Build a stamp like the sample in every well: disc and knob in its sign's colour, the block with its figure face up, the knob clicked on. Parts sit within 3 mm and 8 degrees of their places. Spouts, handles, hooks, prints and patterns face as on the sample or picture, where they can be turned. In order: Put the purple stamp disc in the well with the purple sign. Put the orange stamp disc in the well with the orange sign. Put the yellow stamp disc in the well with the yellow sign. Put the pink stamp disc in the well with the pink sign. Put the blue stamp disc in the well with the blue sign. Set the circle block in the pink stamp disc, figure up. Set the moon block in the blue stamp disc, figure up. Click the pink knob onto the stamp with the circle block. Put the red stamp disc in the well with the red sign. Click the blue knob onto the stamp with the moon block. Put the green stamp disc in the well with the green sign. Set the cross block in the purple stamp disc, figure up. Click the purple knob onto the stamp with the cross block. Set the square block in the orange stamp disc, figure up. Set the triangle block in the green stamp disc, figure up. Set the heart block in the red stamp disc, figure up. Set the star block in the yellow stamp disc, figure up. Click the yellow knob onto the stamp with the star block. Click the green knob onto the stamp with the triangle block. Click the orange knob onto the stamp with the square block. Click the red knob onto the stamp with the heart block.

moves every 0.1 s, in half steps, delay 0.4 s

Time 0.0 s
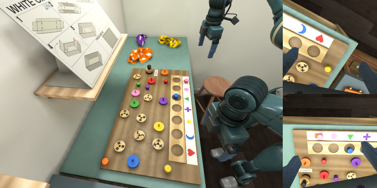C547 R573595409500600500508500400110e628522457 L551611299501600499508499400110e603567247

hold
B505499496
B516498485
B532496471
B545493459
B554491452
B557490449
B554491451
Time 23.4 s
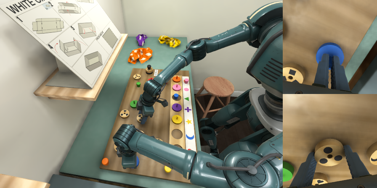C547 R489657354472596495519500402050e561590405 L482654299500600500501500400006e547583266

R579480576500514498500 L587490550502504498500
R581490578500514498500 L589498552502504498500
R581496580500514498500 L589500552500504498500e508494486
R581500580500514498500 L589500552
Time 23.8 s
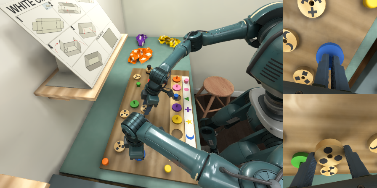C547 R497645362471596497512500401050e560586422 L491644304499600500499500400006e550579259

R583502580500514498500 L589500552500504500500
R583502578500514498500 L585502548
R583502580500514498500 L577504543500504498500
R579502578502512500500 L563504537
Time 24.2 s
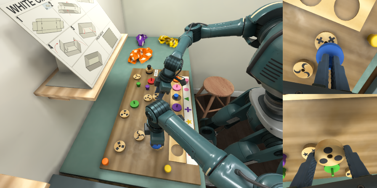C547 R514641378471596499502500400050e567586444 L509643315500600500496500400006e553578255

R573504571502512500500 L543508527
R565506559500510498500 L526512514502502500500
R545510541500508498500 L510508506
R526512524500506498500
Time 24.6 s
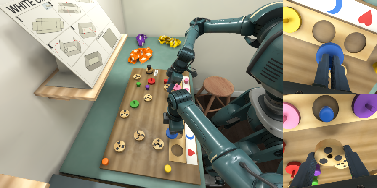C547 R533641397472596502491500400050e582585465 L529643326500600500494500400006e552579256

R510510512
hold
R500500500 L500500500
hold
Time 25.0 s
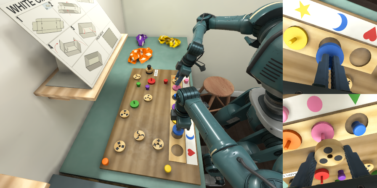C547 R544642408472596504484500401050e591585473 L534645329500600500493500400006e552580257

R500500500 L500504500
R500510500 L500520500
R502520500 L500538500
R500522500 L500538498
R500518500 L498528500
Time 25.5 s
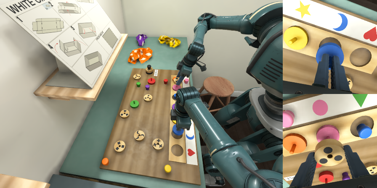C547 R546644409473596505483500401050e593585474 L533645329500600500493500400006e552580257

R500518500 L500518500
R500518500 L500514500
R500520500 L500512500
R500522500 L500508500
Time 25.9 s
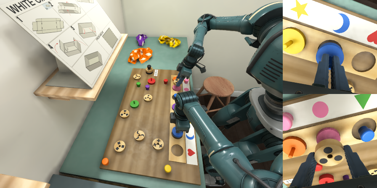C547 R546647409473596505483500401050e593586474 L533651329500600500493500400006e552583257

R500520498 L500504500
R500514498
R500508500
hold
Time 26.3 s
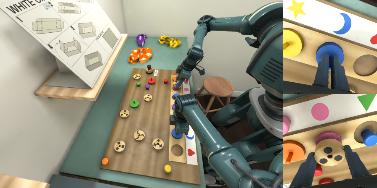C547 R546651409473596505483500401050e593588473 L533654329500600500493500400006e552585258

hold
hold
R500498500500500500510 L500500500500500500514
hold
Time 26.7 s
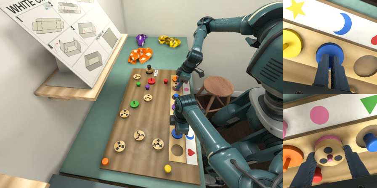C547 R546654409473596505483500401050e593590473 L533654329500600500493500400006e552585258

R498496500 L500498500
R500494500 L498494500
R502482502500500498500 L496482500
R508468506498500494481 L486470500500502500540
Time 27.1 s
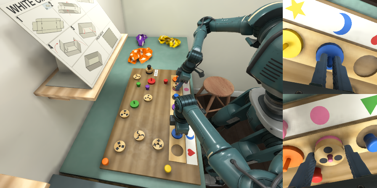C547 R546654409473596505483500401057e593590473 L533655329500600500493500400016e552585258

R536464525496500484500 L454472499500506500540
R565470545496498474500 L418482498500508500534
R577488555497498472500 L400492498500510500500
R573506551497498472500 L394496498500512500500
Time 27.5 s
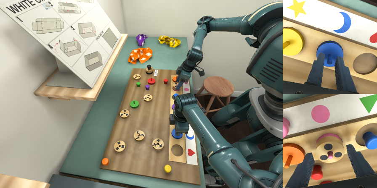C547 R546651409474596505483500401060e593589473 L533652329500600500492500400024e552584258

R551518535496500478500 L392498498500512500500
R528520521498500486500 L392502498500512500500
R510514508 L402508498500510502500
R504506502500500498500 L416512496500508502500
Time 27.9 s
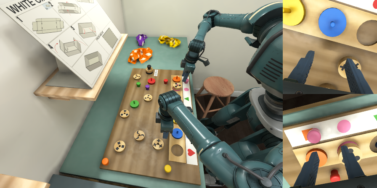C547 R559647418490600502484500401041e602583480 L516649328500600500486500401060e550582261

L444518499500506502500
R500500500 L470522499498504502500
L488516500
hold
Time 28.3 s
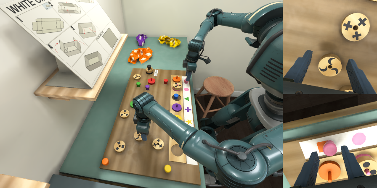C547 R564650422499600500484500401041e608583482 L492650328501600500478501403063e544582275

hold
hold
hold
R500516500 L500512500
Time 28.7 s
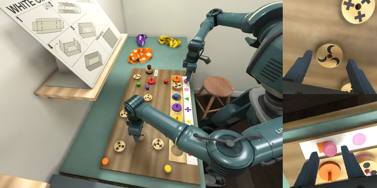C547 R565650422499600500484500401041e608583482 L488653328500600500476500403063e543583279

R500530500 L500524500
R500534500 L502526500
R498528498 L500520500
R500520498 L500514500
R500510500500500500460 L500508500500502500460
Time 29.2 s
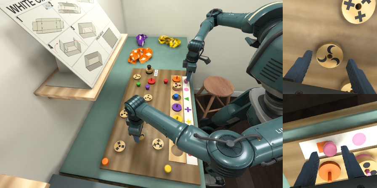C547 R564651422499600500484500401041e608583482 L488653328500600500476500403063e543584279

R500504500 L500504500500502500460
R500502500 L500502500500500500460
R500502500 L500502500500498500460
L500502500500500500490
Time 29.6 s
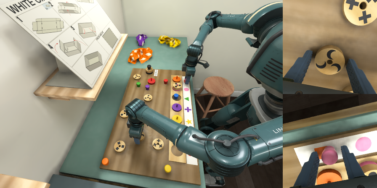C547 R564657422499600500484500401041e607586481 L488658328500600500476500403063e543586280

L500502500500500500490
L500502500500500500490
hold
hold
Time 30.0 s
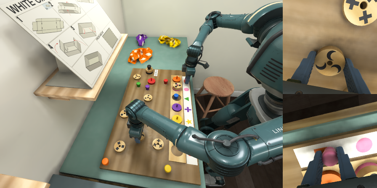C547 R564658422499600500484500401025e607586481 L488659328500600500476500403050e543586280

hold
R500486500 L500486500
R498468498 L504470500500498500500
R486444492 L520448500502496500500
R474432482 L544438501502494500500
R455438467 L566442501500492500500
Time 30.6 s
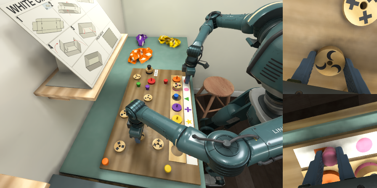C547 R564657422499600500484500401023e608585481 L488658328500600500475500403050e543586280

R439456455 L584458502500492498500
R435478453 L594474502500492498500
R443494459 L598484502500492498500e519486454
R462506473 L598492504500492498500
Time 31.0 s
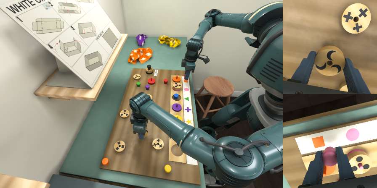C547 R561645419499600500484500401023e605583481 L494648328499600500479500402050e544582274

R478512486 L598496504500492498500
R492510494 L588502502500492498500
L572506501500494498500
L548510501500496498500
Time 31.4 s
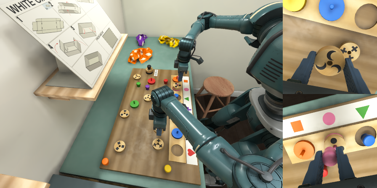C547 R548641410500600500484500401023e591583473 L514642328499600500485500401050e548578263

L528512501
L512508500
hold
hold
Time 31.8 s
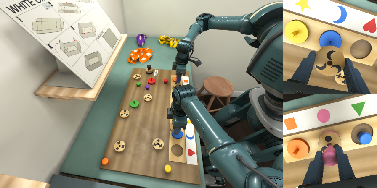C547 R546643409499600500484500401023e588584471 L531642329500600500489500401050e551579257

R502510500 L502514500
R504520498 L504526500
R502522498 L504526500
R500518500 L500520500
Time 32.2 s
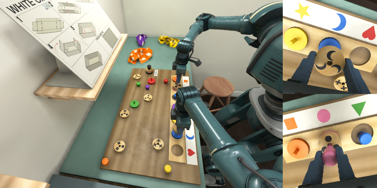C547 R546643409499600500484500401023e588584471 L534644329500600500490500400050e552580257

R500518500 L500518500
R498518500 L502518498
R498524500 L500520500
R500526500 L500522500
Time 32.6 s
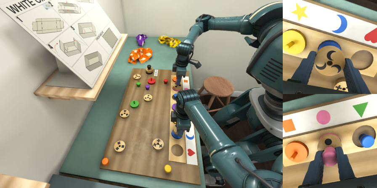C547 R547646409499600500484500401023e589586471 L534648329500600500490500401050e552581257

R500532500 L500522500
R502538500 L498520500
R502538500
hold
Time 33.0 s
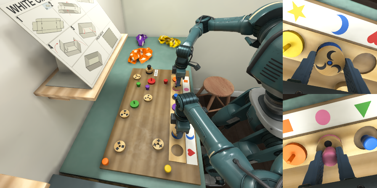C547 R546649409499600500484500401023e589587470 L534652329500600500490500401050e552583257

hold
R500522500
R502508500 L500506502500498498511
R502504500 L500504500
R500502500500500498515 L498498500500500500500
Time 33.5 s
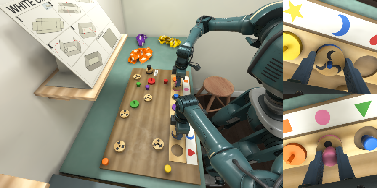C547 R546650409498600501484500401023e589587470 L534655329499600500490500401050e552584258

R500500500 L498492500
R500498500 L500492502
R500496500 L500480504
R500494500 L502464512500500500480
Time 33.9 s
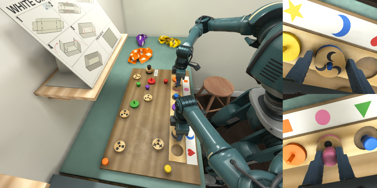C547 R546650409499600500484500401023e589587470 L534655329500600500491500400061e552585258

R500482500500498502500 L507458544500502500500
R492468504500496506500 L513462578500504500500
R462466519502490514500 L514476602
R431470533502482520485 L514490610500502500500
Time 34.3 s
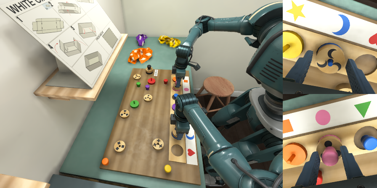C547 R546649409500600501484501401038e589587470 L534652329500600500491500400061e552584258

R411482542502478526500 L516500610500504500500
R403492544501478528500 L518502612
R401498544499478528500 L518502612500504500500
R403500544499478528500 L516502612
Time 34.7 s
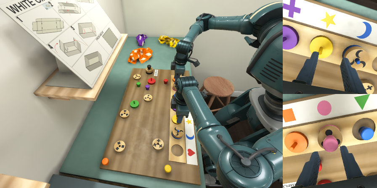C547 R541643411493600501490500401038e589584471 L536645346500600500489500401041e546583269

R413506542500480526500 L514504602502504500500
R423512537498482524500 L514510590
R448518523498486516500 L509516562
R472520511498492510500 L503520534
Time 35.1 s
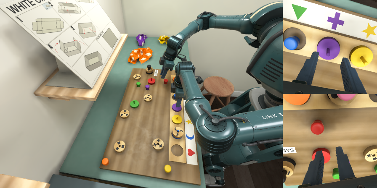C547 R521641420474597498506500400023e590583472 L540645370500600499486499401041e541585293

R492514502500496506500 L500514512
hold
R500500500
Re500492502 L500500500
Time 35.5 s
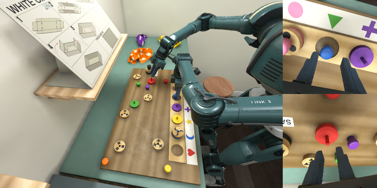C547 R507644427461592493518500402023e590584472 L542648387500600500484500401041e542586311

hold
hold
R500518500 L500516500
R498534500 L500530500
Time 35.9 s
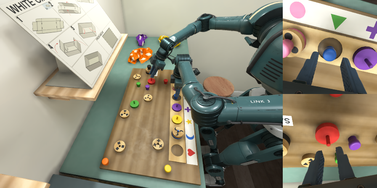C547 R507645427460591493519501402023e591585472 L542649388500600500484500401041e543587313

R498540498 L500536500
R498532498 L500530500
R500520500 L500520500
R500510500498500500477 L500510500500502500460
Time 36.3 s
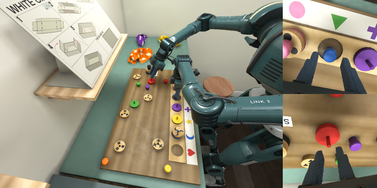C547 R506648427460591493519501402023e591585472 L542651388500600500485500401041e543587313

R500504500 L500504500
R500504500500500500500 L500502500
hold
hold
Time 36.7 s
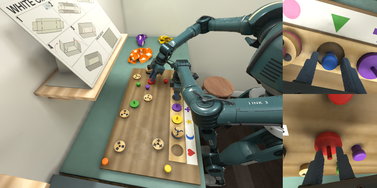C547 R506653427460591493519501402022e590588471 L542656388500600500484500401040e544590313

hold
L500484500
L498464496
L488438482
R500498500 L479424464
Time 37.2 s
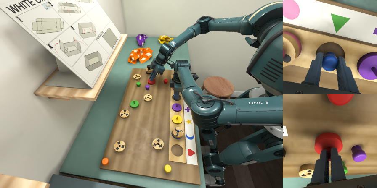C547 R506654427459591492519500402006e590588471 L542657388500600500484500401025e544591313

R500484500 L467428443
R500466494500498500500 L457442427
R505446470500494500500 L452458417
R511438444500490500500 L450470411
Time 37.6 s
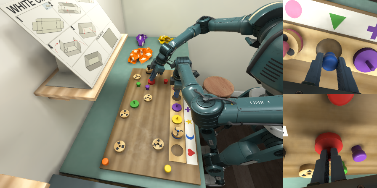C547 R506654427459591492519500402006e590588471 L541650386500600500484500401025e543587311

R516448418500486500500 L448480407
R520466404500486500500 L446488407
R520482396500488500500 L446492409
R520490396500488500500 L446494409
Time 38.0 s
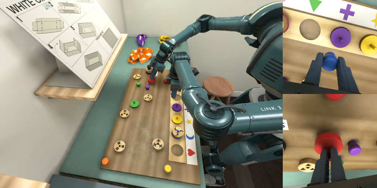C547 R507647425460591492521500402006e590586472 L533637372500600501484501401025e540580297

R520496394500486500500 L446498407
R520498394500486500500 L446500407
R522500394498488500500 L448500407
R522500394498488500500 L448500407
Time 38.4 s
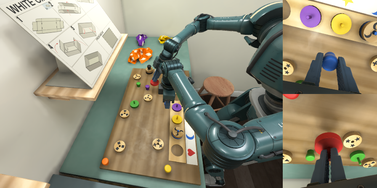C547 R510639406461591488530500405006e583584467 L522634352501600501484501401025e542577280

R522500394500488500500 L446500405498500502500
R520500394500486500500 L446502407
R520500396500486500500 L448500407
R520500396500488500500 L448500409
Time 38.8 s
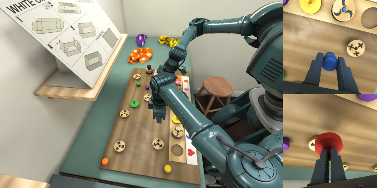C547 R515639383462591484539500408006e574586456 L510633332501600501484501401025e546576266

R520498394498488500500 L452502417
R520500394498488500500 L459504431
R520500396500486500500 L473508453
R522500394500486500500 L485510472
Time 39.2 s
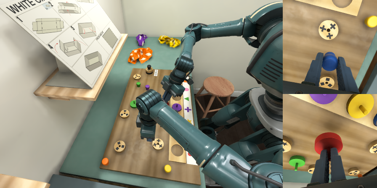C547 R519639361464591481548500412006e566587441 L499633312500600500484500401025e551575258

R522504396500488500500 L494508488
R520510398498488500500 L498504496
R518518410498488500500e506514420
R513526428500490500500e511518434
